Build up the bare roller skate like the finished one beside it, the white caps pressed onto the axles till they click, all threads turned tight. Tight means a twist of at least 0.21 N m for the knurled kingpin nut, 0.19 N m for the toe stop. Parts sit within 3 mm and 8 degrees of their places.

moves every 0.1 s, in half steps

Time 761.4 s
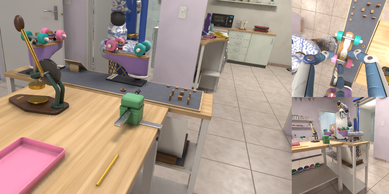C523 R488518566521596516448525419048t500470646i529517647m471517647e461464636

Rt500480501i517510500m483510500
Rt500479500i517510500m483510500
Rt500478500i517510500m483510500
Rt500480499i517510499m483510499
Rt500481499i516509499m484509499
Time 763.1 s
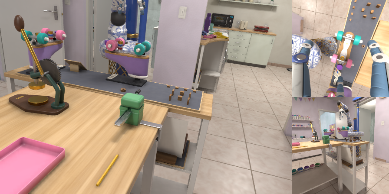C523 R488518566521596516448525419142t500418647i572541647m429541647e461464636

done
